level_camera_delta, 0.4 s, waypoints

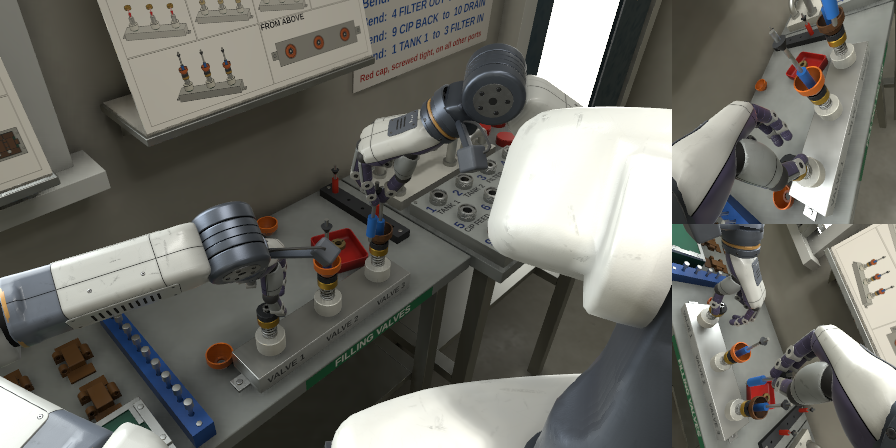R 59 431 629, -8 97 24, -99 -11 13, 0, tips 15 41 124, 24 51 125, 6 53 125, -10 42 60, -21 40 54. L -94 566 553, 0 100 0, -4 0 -100, 26, tips 31 -31 122, 24 -73 125, 6 -73 126, -10 -40 66, -21 -39 59. Base. Camera 1484, 0 61 79, 100 0 0

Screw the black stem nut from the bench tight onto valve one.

R499499499500500500500t501504499i499498499m500498499r500500499l500500500 L494502487499500500501t485508503i500507500m500508500r500500499l500500500 B500500501
